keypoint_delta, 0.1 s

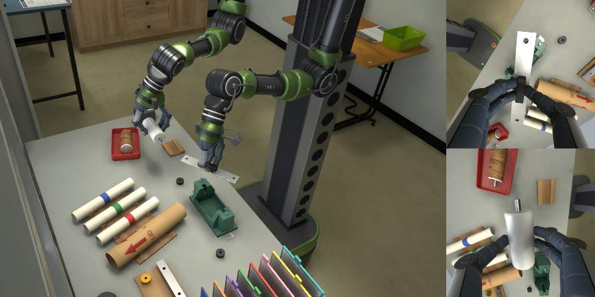R -176 744 992, 3 100 2, 86 -4 52, 36, tips 0 -26 145, 12 27 146, -12 27 147. L 10 718 807, 3 100 6, -44 7 -89, 8, tips 0 13 145, 12 -12 146, -12 -12 145. Base. Camera 921, 4 63 77, 100 -7 0

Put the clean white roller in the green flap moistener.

R499499501512500508487501493t500520493i500483495m500482495 L499499501503500507496501493t500477489i500521491m500520490 B498506500
